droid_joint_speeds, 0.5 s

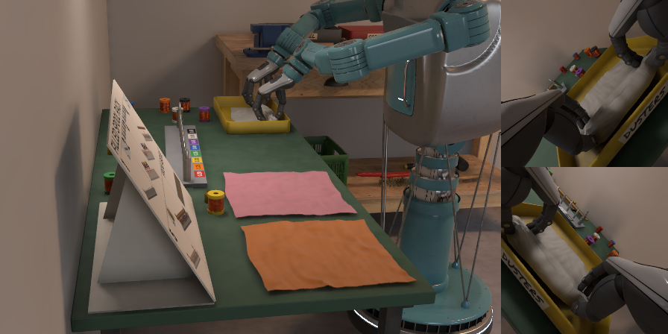R joints 78 66 -88 119 40 -55 60, 506 -266 31, 0 0 -100, 99 15 0, 21, tips 15 28 124, 21 65 125, 4 65 126. L joints 83 0 -94 88 35 -82 87, 504 -94 31, 0 0 -100, -99 13 0, 22, tips 15 -28 124, 21 -65 125, 4 -66 126. Torso joints 233. Base. Camera 894 1704 535, -17 -92 -34, -98 17 3

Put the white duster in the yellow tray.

[0.10, 0.04, 0.06, 0.07, 0.14, -0.10, -0.07, 0.77, 0.000, 0.000, 0.000, 0.000, 0.000, 0.000, 0.000, 0.000, 0.000, 0.10, 0.01, 0.05, 0.07, 0.10, -0.07, -0.01, 0.77, 0.000, 0.000, 0.000, 0.000, 0.000, 0.000, 0.000, 0.000, 0.000, 0.002, 0.000, 0.000, 0.000]
